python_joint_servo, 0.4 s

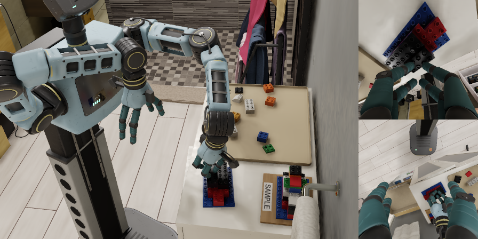R joints 157 29 -124 117 -36 77 153, 338 -86 285, 0 0 -100, 0 100 0, 112, tips 19 -66 131, 19 66 131, -19 66 131, -19 -66 131. L joints 97 7 -108 68 -67 88 -47, 475 20 77, -25 6 -97, -22 -97 0, 14, tips 19 15 131, 19 -15 131, -19 -9 129, -19 9 129. Torso joints 796. Base. Camera 984 -759 1062, -47 61 -64, 83 55 -8
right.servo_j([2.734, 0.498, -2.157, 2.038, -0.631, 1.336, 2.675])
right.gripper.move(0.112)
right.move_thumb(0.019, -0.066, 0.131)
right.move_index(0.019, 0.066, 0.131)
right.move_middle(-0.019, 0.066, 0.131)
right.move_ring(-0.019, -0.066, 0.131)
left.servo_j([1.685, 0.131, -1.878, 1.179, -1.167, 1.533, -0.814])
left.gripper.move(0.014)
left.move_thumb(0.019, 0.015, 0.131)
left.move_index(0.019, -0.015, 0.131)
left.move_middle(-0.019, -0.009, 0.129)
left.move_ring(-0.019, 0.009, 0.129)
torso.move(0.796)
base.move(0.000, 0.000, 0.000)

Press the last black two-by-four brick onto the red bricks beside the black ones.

left.servo_j([1.682, 0.133, -1.880, 1.178, -1.170, 1.530, -0.817])
left.gripper.move(0.000)
left.move_thumb(0.019, 0.009, 0.128)
left.move_index(0.019, -0.006, 0.127)
left.move_middle(-0.019, -0.006, 0.128)
left.move_ring(-0.019, 0.006, 0.127)
